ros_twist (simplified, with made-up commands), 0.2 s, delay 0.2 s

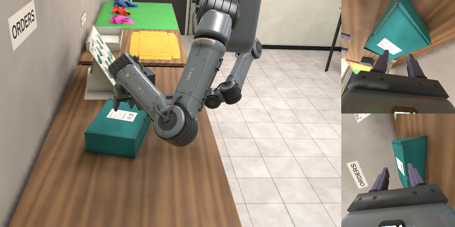R 211 -83 135, 96 -6 -26, -26 1 -97, 52. L 349 98 208, 28 -45 -85, 86 52 0, 50. Base. Camera 79 1286 863, 7 -87 -49, -99 -10 5

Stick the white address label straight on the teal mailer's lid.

right_twist: {linear: {x: -0.004, y: -0.005, z: 0.004}, angular: {x: 0.00, y: 0.00, z: 0.00}}
right_gripper: {position: 0.094}
left_twist: {linear: {x: 0.001, y: 0.010, z: 0.006}, angular: {x: 0.00, y: -0.03, z: 0.02}}
left_gripper: {position: 0.094}
cmd_vel: {linear: {x: 0.000, y: 0.000}, angular: {z: 0.00}}
